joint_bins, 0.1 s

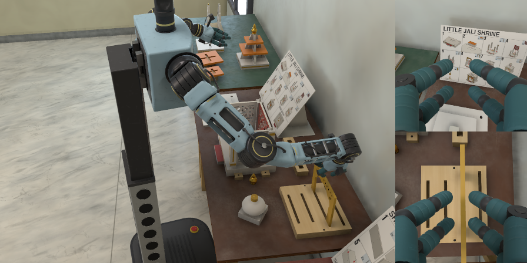R joints 37 43 -35 61 80 -76 7, 544 -322 208, 11 45 -88, 98 -17 4, 17, tips 19 -17 131, 19 16 131, -19 17 131, -19 -16 131. L joints -34 18 47 134 61 -54 69, 410 449 395, 90 0 -45, 0 -100 0, 18, tips 19 17 131, 19 -17 131, -19 -17 131, -19 17 131. Torso joints 902. Base. Camera -150 -1196 1198, 19 76 -62, 96 -26 -3

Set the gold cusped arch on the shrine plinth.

128 128 128 127 128 128 128 41 128 128 128 128 128 128 128 128 128 128 128 128 128 128 128 128 128 128 128 41 128 128 128 128 128 128 128 128 128 128 128 128 128 128 128 128
